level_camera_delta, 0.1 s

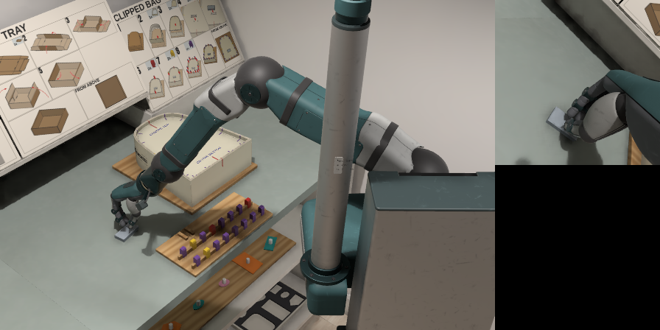R -288 1139 1264, -6 100 -6, -85 -2 53, 5, tips 15 37 123, 21 56 125, 4 58 125. Base. Camera 1979, 0 60 80, 100 -1 0

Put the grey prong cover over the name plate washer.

R500500500500500500497t500502501i500497501m500497501 B500500500
